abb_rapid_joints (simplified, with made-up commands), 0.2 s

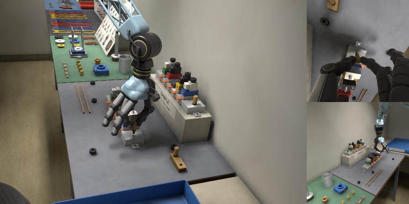R joints 18 51 -38 97 35 49 117, 541 -487 91, -9 0 -100, -99 13 9, 8, tips 0 -17 174, 30 95 176, 0 14 177, -30 98 175. Torso joints 529. Camera -73 -1199 681, 62 63 -47, 74 -66 9
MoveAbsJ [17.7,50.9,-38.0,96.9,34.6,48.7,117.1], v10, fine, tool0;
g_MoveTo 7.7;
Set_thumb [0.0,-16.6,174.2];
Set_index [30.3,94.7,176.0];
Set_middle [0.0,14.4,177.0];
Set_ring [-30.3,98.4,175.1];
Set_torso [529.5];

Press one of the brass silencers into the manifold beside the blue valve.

MoveAbsJ [17.8,51.0,-38.0,96.7,34.6,49.0,117.2], v10, fine, tool0;
g_MoveTo 0.0;
Set_thumb [0.0,19.3,152.7];
Set_index [30.3,94.6,176.0];
Set_middle [0.0,-38.9,136.9];
Set_ring [-30.3,98.0,175.3];
